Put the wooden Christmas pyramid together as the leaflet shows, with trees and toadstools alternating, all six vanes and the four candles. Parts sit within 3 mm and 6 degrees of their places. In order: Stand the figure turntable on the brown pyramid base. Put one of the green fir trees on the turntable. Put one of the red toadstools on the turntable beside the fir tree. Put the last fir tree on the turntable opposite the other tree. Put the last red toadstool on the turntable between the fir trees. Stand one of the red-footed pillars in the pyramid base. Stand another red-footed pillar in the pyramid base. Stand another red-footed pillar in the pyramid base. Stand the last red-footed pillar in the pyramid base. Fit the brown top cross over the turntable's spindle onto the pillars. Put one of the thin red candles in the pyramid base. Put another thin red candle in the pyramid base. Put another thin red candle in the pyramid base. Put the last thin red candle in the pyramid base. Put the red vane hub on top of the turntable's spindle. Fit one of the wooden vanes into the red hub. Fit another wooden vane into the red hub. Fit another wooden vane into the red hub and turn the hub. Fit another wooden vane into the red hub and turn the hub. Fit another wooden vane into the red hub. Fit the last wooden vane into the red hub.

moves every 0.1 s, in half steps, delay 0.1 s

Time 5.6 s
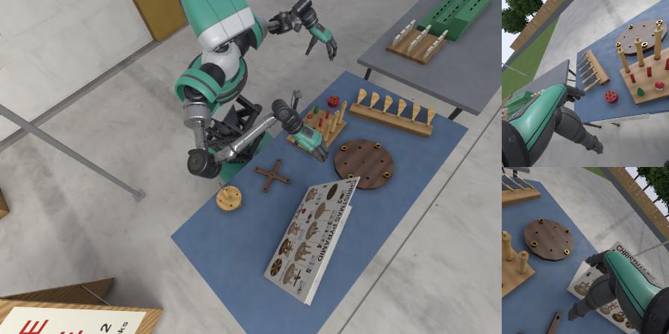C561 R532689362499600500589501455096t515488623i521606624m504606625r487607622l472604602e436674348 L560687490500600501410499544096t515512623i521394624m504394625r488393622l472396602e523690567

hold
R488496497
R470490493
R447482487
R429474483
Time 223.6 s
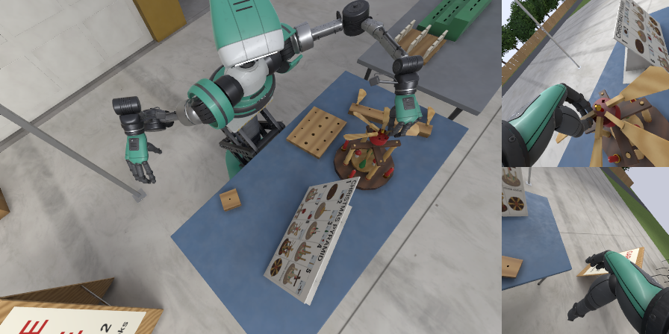C561 R393668346500600500493500400096t515488623i521606624m504606625r487607622l472604602e369686414 L606684373500600493484507598005t515465624i524445625m506445625r490457556l478459551e587643484

L495500511500458500500
L495500511500458500500
L495500511500458500500
L493500510500458500500
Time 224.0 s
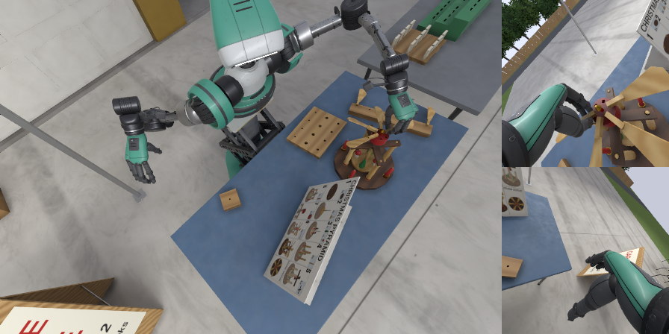C561 R393667346500600500493500400096t515488623i521606624m504606625r487607622l472604602e369686414 L606684375502600492460508591005t515465624i524445625m506445625r490457556l478459551e586640486

L493500510500458500500
L491502509503458499500e490472489
L491502509503458499500
L490500508502458501500
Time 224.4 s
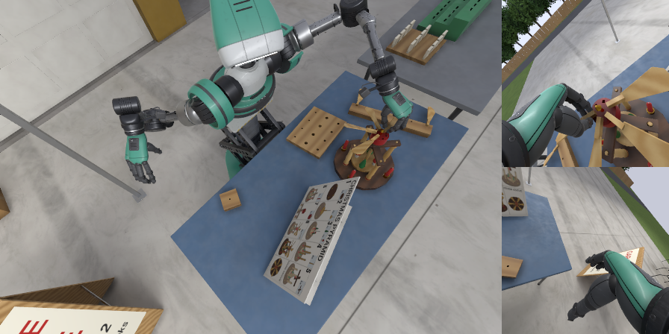C561 R393667346500600500493500400096t515488623i521606624m504606625r487607622l472604602e369686414 L604684378505600494433508573005t515465624i524445625m506445625r490457556l478459551e584634484

L490500507500458500500
L490500507500458500500
L490502507500458500500
L489502506502458501500
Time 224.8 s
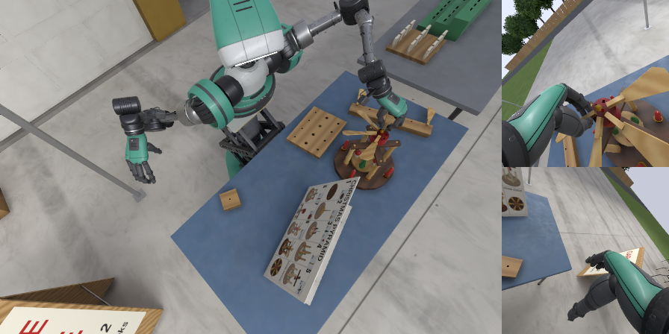C561 R393668346500600500493500400096t515488623i521606624m504606625r487607622l472604602e369686414 L603684379506600494416508554005t515465624i524445625m506445625r490457556l478459551e583632481

L487500505503458499500e485476460
L488500503503458499500e483476459
L488500501500458500500e484480458
L488502501500458500500
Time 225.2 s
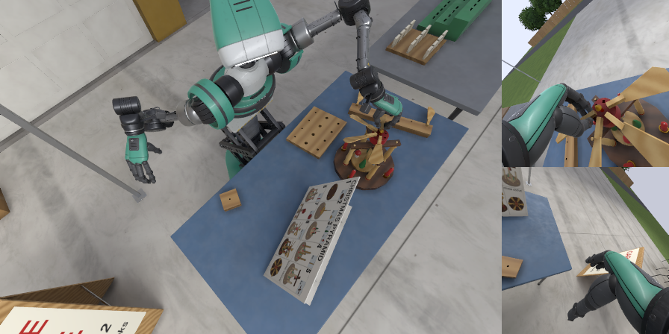C561 R393668346500600500493500400096t515488623i521606624m504606625r487607622l472604602e369686414 L600684380508600497403509524005t515465624i524445625m506445625r490457556l478459551e580627472

L488500501500458500500
L488502501502458501500
L487500499502460501500
L487500499500466500500
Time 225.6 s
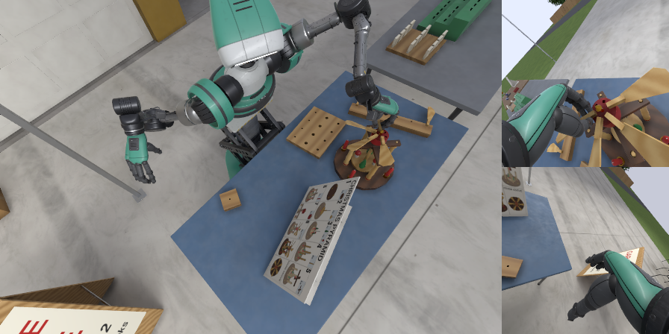C561 R393668346500600500493500400096t515488623i521606624m504606625r487607622l472604602e369686414 L598684381509600499400509498005t514465624i524445625m506445625r490457556l478459551e578626465

L492502498500472500500
L496502500500482500500
hold
Lt503488496m500507497
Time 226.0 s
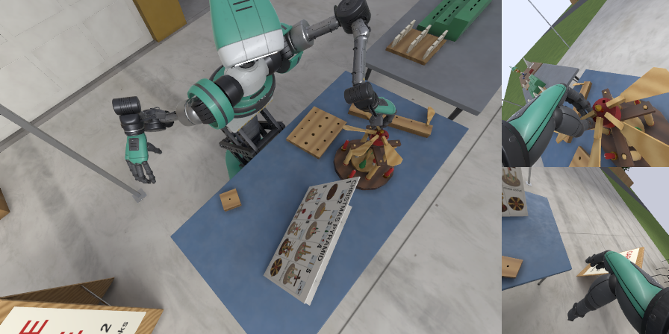C561 R393668346500600500493500400096t515488623i521606624m504606625r487607622l472604602e369686414 L596684380509600500403509478005t514465624i524445625m506445625r490457556l478459551e576626459

hold
hold
hold
hold
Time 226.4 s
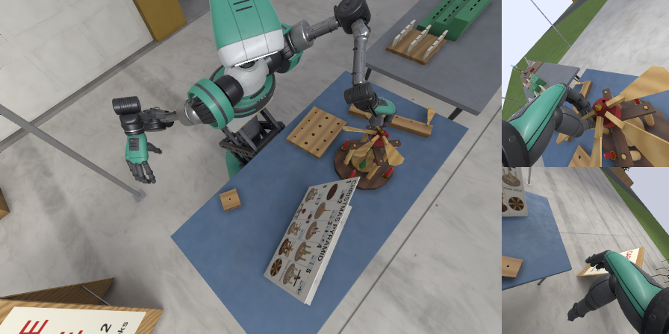C561 R393668346500600500493500400096t515488623i521606624m504606625r487607622l472604602e369686414 L596684380509600500403509478005t515465624i524445625m507445625r490457556l478459551e576626459

L502500501500506500500
L502502501499516502500e503496517
L502502501499518502500
hold
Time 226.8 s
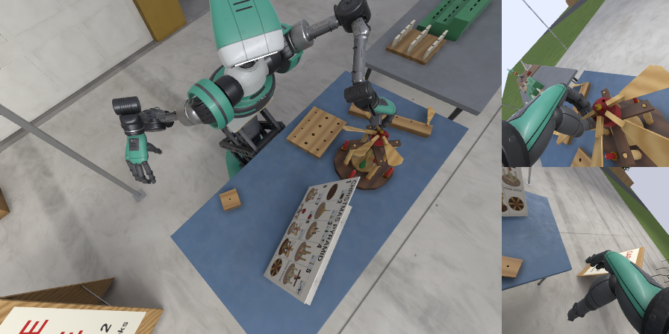C561 R393668346500600500493500400096t515488623i521606624m504606625r487607622l472604602e369686414 L596684380508600499402508484005t516465624i524445625m507445625r490457556l478459551e577626460

hold
hold
L500502500502502501500t501491498i499505499m499505498
Lt500497499i500501499m500501499
L500502500t500501500i500499500m500499500
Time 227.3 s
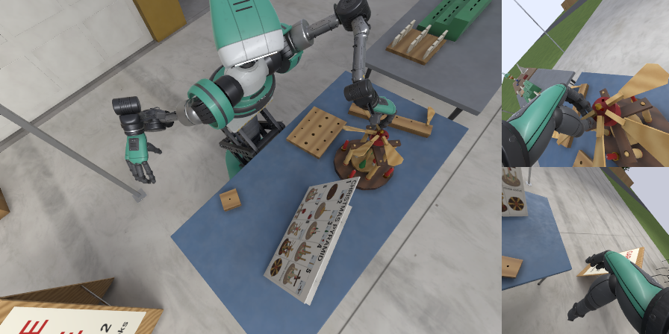C561 R393668346500600500493500400096t515488623i521606624m504606625r487607622l472604602e369686414 L596684381508600500401508487006t516466624i524445626m507445626r490457556l478459551e577625462

Lt500501500i500498500m500498500
Lt500502500i500498500m500498500
Lt500502500i500497500m500498500
Lt500505500i500492500m500494500r500501502l500501501
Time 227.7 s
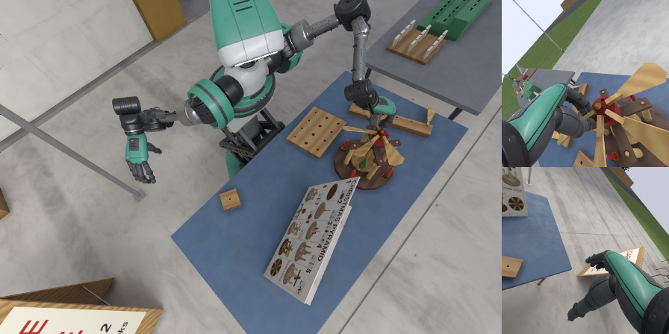C561 R393668346500600500493500400096t515488623i521606624m504606625r487607622l472604602e369686414 L596684380508600500401508488010t515468624i524443625m507442626r490457556l478459551e577625462

Lt500503500i500491500m500493500l500501503
Lt500501500i500492500r500502506l501502506
Lr500501504
hold
